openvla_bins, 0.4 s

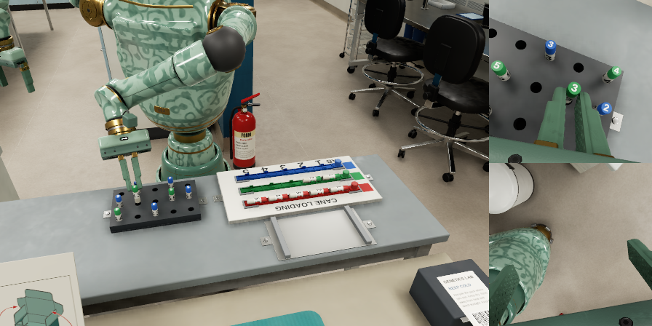R -734 -251 1214, 0 82 57, -92 -23 32, 110. L -255 51 869, 23 97 -6, -93 21 -30, 11. Base. Camera 1457, 0 -82 -57

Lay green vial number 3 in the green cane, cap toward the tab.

128 128 128 128 128 128 255 149 108 118 148 83 140 0 128 128 128
